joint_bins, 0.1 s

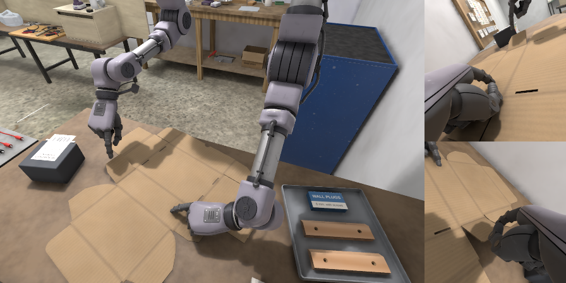R joints -23 -3 106 11 -50 -23, 327 -221 70, -3 1 -100, 96 29 -2, 0, tips 33 78 95, 27 113 120, 5 40 64, -11 37 59, -27 36 54. L joints 20 4 37 71 -65 -103, 420 120 -16, -2 -39 -92, -38 86 -35, 0, tips 32 -77 96, 27 -112 121, 5 -40 64, -11 -38 59, -27 -36 54. Torso joints 705. Base. Camera 660 284 561, -66 -31 -69, -43 90 1

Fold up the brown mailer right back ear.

128 137 122 147 137 119 0 128 128 128 128 126 129 128 128 128 128 128 128 128 128 128 128 128 128 128 128 128 0 129 127 127 128 128 128 128 128 128 128 128 128 128 128 128 128 128 128 128
